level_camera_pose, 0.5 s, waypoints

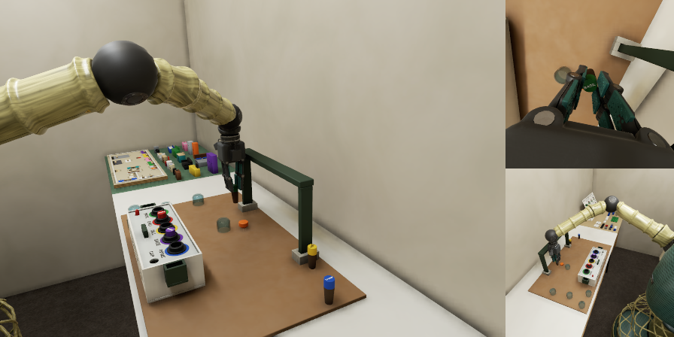R -82 393 1083, 1 100 0, 91 -1 42, 21. Base. Camera 538, -1 30 95, 100 5 0
R480598521501600500591499542021 B500500500

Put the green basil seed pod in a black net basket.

R463583513501600499591499542020
